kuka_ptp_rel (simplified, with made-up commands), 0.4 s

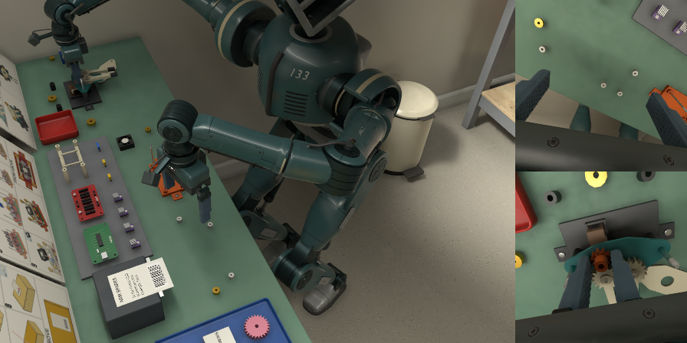R joints -29 110 23 85 -71 84 21, 422 -517 891, 0 0 -100, -29 -96 0, 23. L joints 109 28 -89 79 -75 103 -127, 508 134 991, 0 0 -100, 0 -100 0, 110. Torso joints 257. Base. Camera 899 772 1839, -47 -51 -72, -75 66 2

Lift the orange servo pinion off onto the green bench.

R: GRIP(8.4)
